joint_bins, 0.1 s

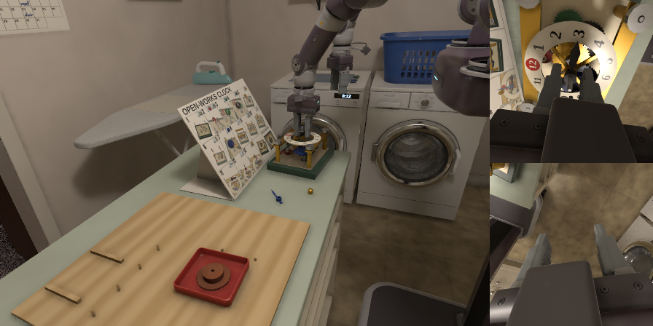R joints 17 30 29 94 0 26 -54, 432 -304 212, 0 0 -100, 60 -80 0, 60. L joints -31 60 29 51 0 40 -62, 493 -67 115, 1 0 -100, -100 5 -1, 27. Torso joints 852. Base. Camera 208 851 478, 44 -78 -44, -88 -46 -6

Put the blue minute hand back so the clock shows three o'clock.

128 128 128 128 128 128 128 162 128 124 128 130 128 129 128 73 128 128 128 128
